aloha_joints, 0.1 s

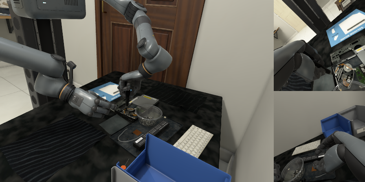R joints 29 61 -69 109 145 28 -10, 518 -95 642, 30 81 -49, 94 -35 0, 8, tips 17 29 123, 25 64 125, 6 44 75, -13 40 67. L joints 60 23 -72 61 107 -93 -123, 489 49 623, -7 -8 -99, 97 22 -9, 7, tips 16 -34 123, 24 -57 124, 6 -59 124, -14 -43 56. Torso joints 526. Base. Camera 883 -468 960, -50 74 -44, 81 59 7
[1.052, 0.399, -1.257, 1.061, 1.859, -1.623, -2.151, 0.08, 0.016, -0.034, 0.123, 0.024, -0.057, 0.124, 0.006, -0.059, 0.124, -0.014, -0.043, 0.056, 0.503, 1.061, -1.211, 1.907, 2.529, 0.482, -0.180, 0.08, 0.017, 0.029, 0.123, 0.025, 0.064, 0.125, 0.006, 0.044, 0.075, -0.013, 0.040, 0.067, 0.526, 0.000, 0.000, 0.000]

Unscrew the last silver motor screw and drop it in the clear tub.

[1.128, 0.266, -1.369, 0.964, 1.750, -1.779, -2.517, 0.00, 0.022, -0.069, 0.106, 0.023, -0.039, 0.116, 0.006, -0.039, 0.112, -0.013, -0.042, 0.057, 0.502, 1.060, -1.211, 1.907, 2.527, 0.482, -0.179, 0.08, 0.016, 0.029, 0.124, 0.025, 0.063, 0.125, 0.006, 0.044, 0.075, -0.013, 0.040, 0.066, 0.526, 0.000, 0.000, 0.000]
